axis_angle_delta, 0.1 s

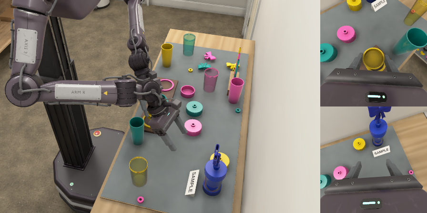R 509 -300 965, 55 -14 -82, -25 -97 0, 75. L 376 -113 881, 43 -48 -76, -75 -67 0, 63. Base. Camera 614 -995 1823, -17 69 -71, 97 24 1

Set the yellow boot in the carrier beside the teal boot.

right position: 0.5 -0.8 0.1; rotation: -0.25 -0.46 -0.85 1.2
left position: -1.2 -0.3 -1.1; rotation: 0.06 0.06 -1.00 1.0; gripper: 5.3
base: 0.0 0.0 0.0
